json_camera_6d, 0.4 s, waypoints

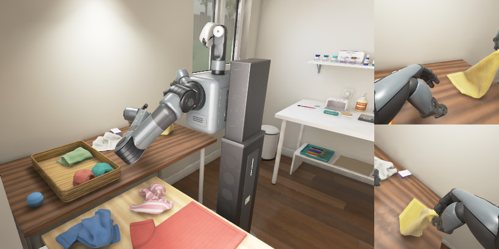R -118 -135 1537, -2 94 35, -75 -25 62, 0, tips 16 41 121, 24 55 124, 6 57 123, -13 53 121. L -265 13 1410, 44 57 70, 70 27 -66, 55, tips 16 -11 124, 27 -82 125, 6 -83 125, -16 -83 121. Base. Camera 1378, 2 -93 -36
{"right": {"position": [-0.118, -0.135, 1.537], "rotation": [-0.663, 0.254, -0.704, -0.748, -0.246, 0.617], "gripper": 0.000, "thumb": [0.016, 0.041, 0.121], "index": [0.024, 0.055, 0.124], "middle": [0.006, 0.057, 0.123], "ring": [-0.013, 0.053, 0.121]}, "left": {"position": [-0.265, 0.013, 1.410], "rotation": [0.567, -0.778, 0.273, 0.696, 0.275, -0.663], "gripper": 0.055, "thumb": [0.016, -0.011, 0.124], "index": [0.027, -0.082, 0.125], "middle": [0.006, -0.083, 0.125], "ring": [-0.016, -0.083, 0.121]}, "base": [0.000, 0.000, 0.000]}

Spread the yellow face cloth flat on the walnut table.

{"right": {"position": [-0.118, -0.136, 1.538], "rotation": [-0.663, 0.251, -0.705, -0.748, -0.246, 0.616], "gripper": 0.000, "thumb": [0.018, 0.048, 0.119], "index": [0.024, 0.050, 0.122], "middle": [0.006, 0.056, 0.123], "ring": [-0.013, 0.053, 0.121]}, "left": {"position": [-0.264, 0.013, 1.411], "rotation": [0.563, -0.781, 0.270, 0.697, 0.273, -0.663], "gripper": 0.055, "thumb": [0.017, -0.011, 0.124], "index": [0.027, -0.082, 0.125], "middle": [0.006, -0.083, 0.125], "ring": [-0.016, -0.083, 0.121]}, "base": [0.000, 0.000, 0.000]}
